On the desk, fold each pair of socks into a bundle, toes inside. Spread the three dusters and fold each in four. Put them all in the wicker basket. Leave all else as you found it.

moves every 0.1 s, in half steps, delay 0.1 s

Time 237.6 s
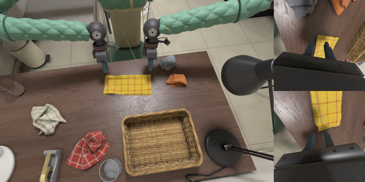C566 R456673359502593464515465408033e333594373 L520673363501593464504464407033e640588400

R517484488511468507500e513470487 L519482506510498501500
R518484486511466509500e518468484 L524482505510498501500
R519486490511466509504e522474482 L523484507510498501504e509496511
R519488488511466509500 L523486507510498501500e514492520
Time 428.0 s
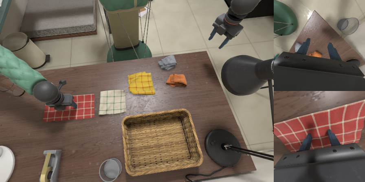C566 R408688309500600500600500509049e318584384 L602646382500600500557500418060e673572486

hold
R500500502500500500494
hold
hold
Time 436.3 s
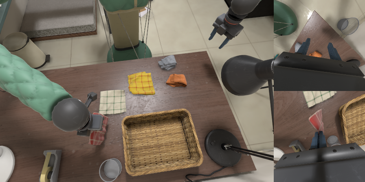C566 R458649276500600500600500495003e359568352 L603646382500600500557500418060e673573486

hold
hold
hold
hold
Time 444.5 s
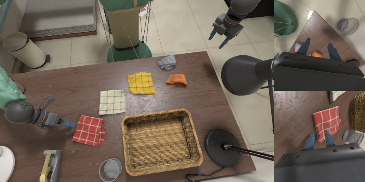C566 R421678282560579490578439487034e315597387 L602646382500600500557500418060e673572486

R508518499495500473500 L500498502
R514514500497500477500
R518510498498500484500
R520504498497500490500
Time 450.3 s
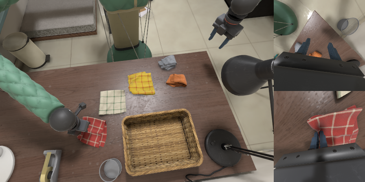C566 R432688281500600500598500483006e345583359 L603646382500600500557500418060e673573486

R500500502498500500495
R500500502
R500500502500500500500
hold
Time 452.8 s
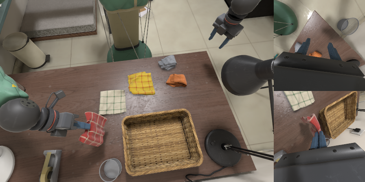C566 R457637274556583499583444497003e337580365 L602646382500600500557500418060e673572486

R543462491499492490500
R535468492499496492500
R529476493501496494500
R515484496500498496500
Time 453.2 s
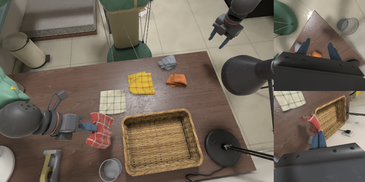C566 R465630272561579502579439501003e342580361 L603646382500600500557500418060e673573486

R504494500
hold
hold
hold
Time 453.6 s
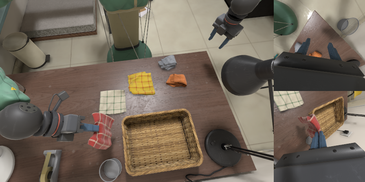C566 R465630272561579502579439501003e342580361 L603646382500600500557500418060e673573486

hold
hold
hold
hold
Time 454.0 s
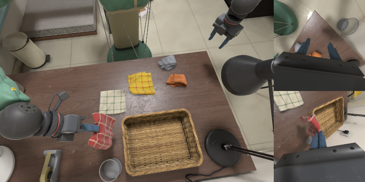C566 R465630271561579502579439501003e342580361 L603646382500600500557500418060e673573486

hold
hold
hold
hold
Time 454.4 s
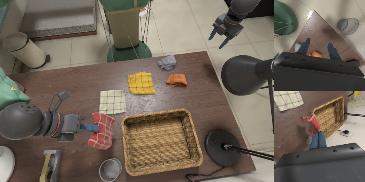C566 R465630272561579502579439501003e342580361 L603646382500600500557500418060e673573486

hold
hold
hold
R512492497
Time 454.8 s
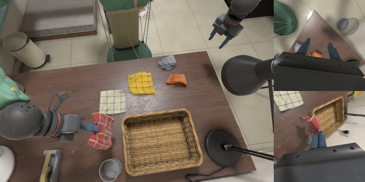C566 R465630271561579502579439501003e342580361 L603646382500600500557500418060e673573486

R527486493500498498500
R543482491500496500500
R551482490498496500500
R562480489498496500500e563496461
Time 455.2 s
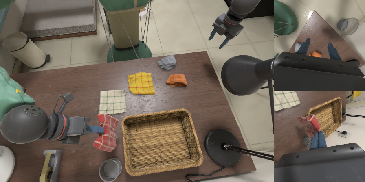C566 R474627269561579503579439503003e349579357 L603646382500600500557500418060e673573486

R564482489500496498500e567494461
R568486490500496498500
R566494489498496500500
R566494489498496500500
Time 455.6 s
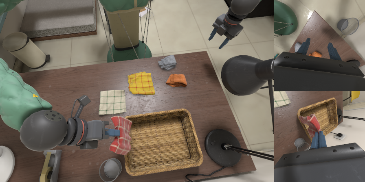C566 R488625266561579505579438505003e361578350 L603646382500600500557500418060e673573486

R567498492498496500500
R567500492e574502468
R571502494498496500500
R571502494
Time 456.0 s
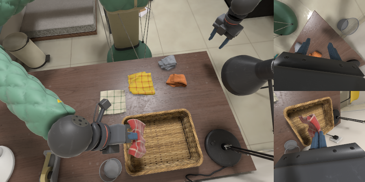C566 R503626264561579507579439508003e374577345 L603646382500600500557500418060e673573486

R569504496498496498500
R569504498
R564508499500498500500
R564508505500498500500e573512480
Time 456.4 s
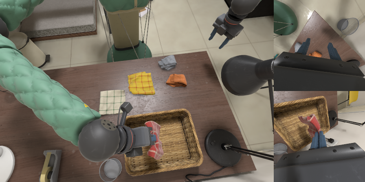C566 R518628263561579508578439509003e387579340 L603646382500600500557500418060e673573486

R562512507e570510482
R563518509
R561526509
R563532511
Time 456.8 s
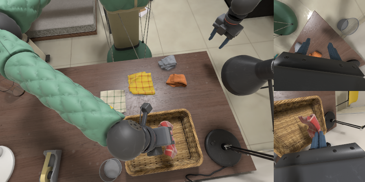C566 R532632265561579508578439510003e398580338 L603646382500600500557500418060e673573486

R559540511
R551544510
R545544509
R536546506e553532494
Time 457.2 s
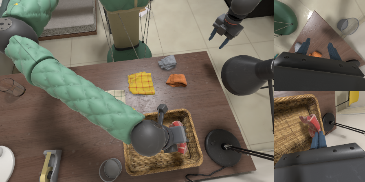C566 R544642266561579508578439510003e407585336 L603646382500600500557500418060e673573486

R527546507
R517542506498498500500
R512534503
R504518502
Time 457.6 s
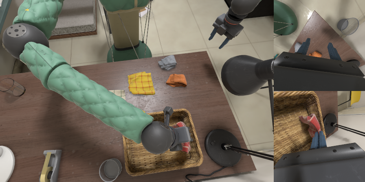C566 R549651267561579508578439511003e412590336 L603646382500600500557500418060e673573486

hold
hold
hold
R498496502
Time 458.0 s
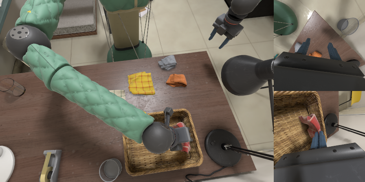C566 R549652267561579508578439511003e412590336 L603646382500600500557500418060e673573486

hold
hold
hold
hold
hold
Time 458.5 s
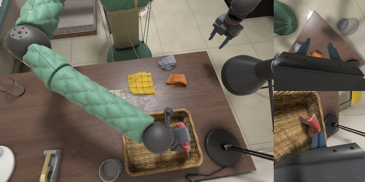C566 R549652267561579508578439511003e413590336 L603646382500600500557500418060e673573486

hold
R494504501
R490514501
R484520500
R480522500
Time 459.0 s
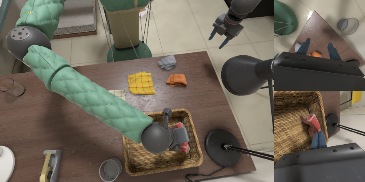C566 R548655267561579508578439511003e411592336 L603646382500600500557500418060e673573486

R472522499
R468518498
R462514496
R458514495
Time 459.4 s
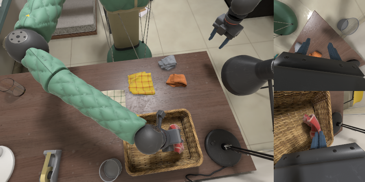C566 R542660266561579508578439511003e407595336 L603646382500600500557500418060e673573486

R460514497500500502500e494512501
R462516498500500504500e500508500
R462518496499500508500e504504500
R462524496499500510500
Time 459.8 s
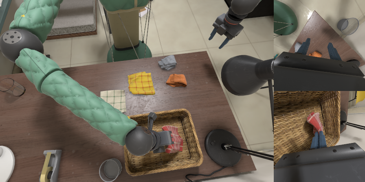C566 R534664265558581508580441511003e402595337 L603646382500600500557500418060e673572486

R464526498499500512500
R466528498499500512500
R468528498496500514500
R468530496496500516500
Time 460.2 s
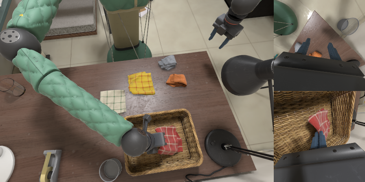C566 R527671264551586507585449511003e401594337 L603646382500600500557500418060e673572486

R472532497498500518500
R476534499498500518500
R482536502498500520500
R484532500496500520500
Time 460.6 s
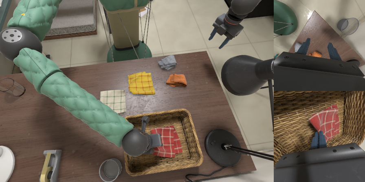C566 R522679263539592505591460512003e404593337 L603646382500600500557500418060e673572486

R490526501496500516500
R492518499499500512500
R496508502
hold
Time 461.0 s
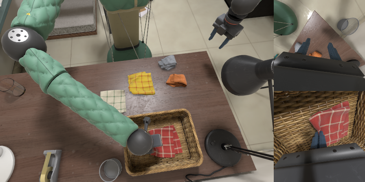C566 R521684263531595504594469512003e408592336 L603646382500600500557500418060e673572486

hold
hold
R500496502500500504500
R504494502499500508500
R510492503499500512500
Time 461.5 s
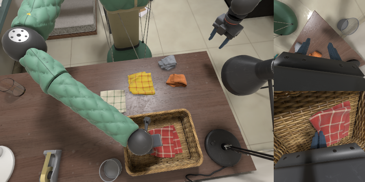C566 R521684263529596504595470512003e409591336 L603646382500600500557500418060e673572486

R512494503496500516500e559490497 Le498500486
R512498503496500522500e573484496
R508498503497500528500
R508500503497500528500
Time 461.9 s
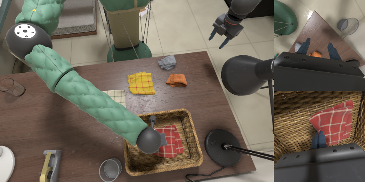C566 R524683264517599502598483513003e420586335 L603646382500600500557500418060e673573486

R504504502495500524500
R498506502496500516500
R496506502499500510500
hold
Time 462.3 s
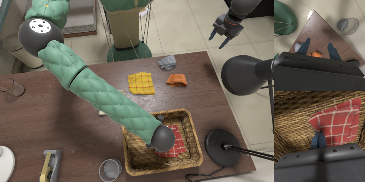C566 R524685264502600500599499513003e428584336 L603646382500600500557500418060e673573486

R498500502
hold
hold
R500498502500500502510
R504498502500500500512
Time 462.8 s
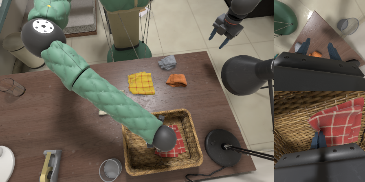C566 R524685264500600500599500513003e429584336 L603646382500600500557500418060e673573486

R506498503
R504498502500500500505
R504496502
R506496503500500500506
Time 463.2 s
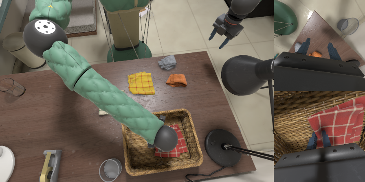C566 R526686264500600500599500513020e430585336 L603646382500600500557500418060e673573486

R506496503
R506498505500500500506
R504496502
R504496502
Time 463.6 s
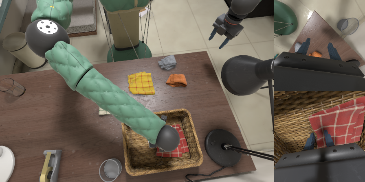C566 R527686264500600500599500513032e431585336 L603646382500600500557500418060e673573486

hold
hold
hold
hold
R498478502
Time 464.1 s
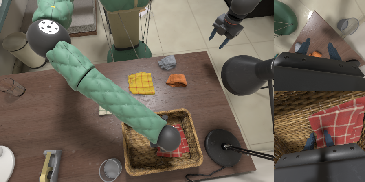C566 R528686264500600500599500513032e432585336 L603646382500600500557500418060e673573486

R498456502
R498434502
R495424506
R489410509
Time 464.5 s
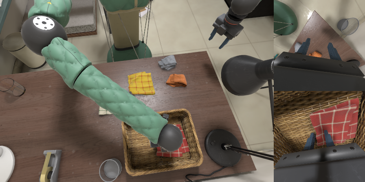C566 R528676264500600500599500513032e429579336 L603646382500600500557500418060e673573486

R480404514500500500503e481452506
R472418519
R465436526500500500500
R448452536
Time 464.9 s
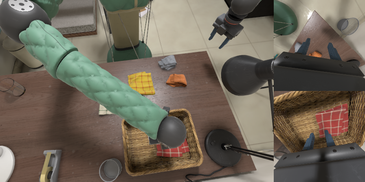C566 R524658267500600500599500513035e420567337 L603646382500600500557500418060e673573486

R435462545500502500500
R423470554
R417476559500504500503e420478513
R417484557e424480516
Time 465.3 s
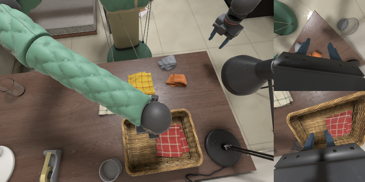C566 R510651277500600499599500512035e401559340 L603646382500600500557500418060e673573486

R417492557502502500500e426486518
R417500555
R418508553502502500500
R420510551
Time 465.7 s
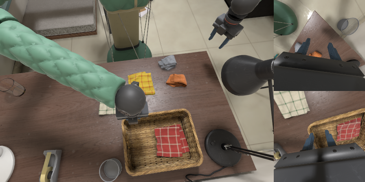C566 R492651289500600499599500510038e382555345 L603646382500600500557500418060e673573486

R418516551
R418520549e435508523
R420522549e437508525
R426522548500502500500e439512525
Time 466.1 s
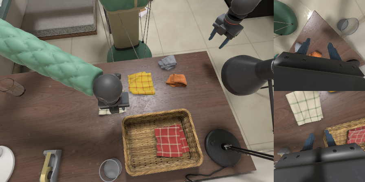C566 R475654299500600500600500510038e365556352 L603646382500600500557500418060e673573486

R428528546e447518522
R435532543
R439542539502502500500
R448550534
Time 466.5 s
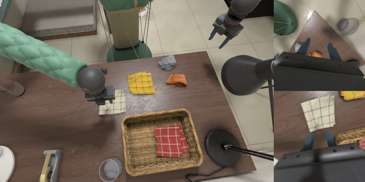C566 R461661308500600499600500509038e352559358 L603646382500600500557500418060e673573486

R454558529500502500500
R467552524e484542502
R476544519500502500500e482552502
R487524511e490540499
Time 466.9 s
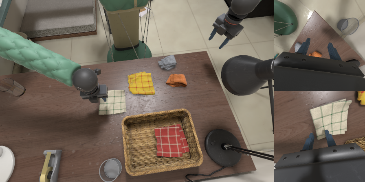C566 R453673314500600500600500508038e346567360 L603646382500600500557500418060e673573486

Re500518496
R498496502
hold
R498498502
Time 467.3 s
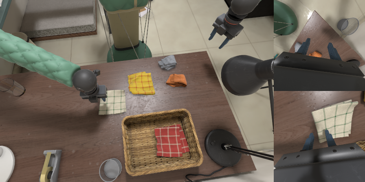C566 R452675315500600500600500507038e344569361 L603646382500600500557500418060e673573486

R498504500
R498512500
R498520502
R498524502
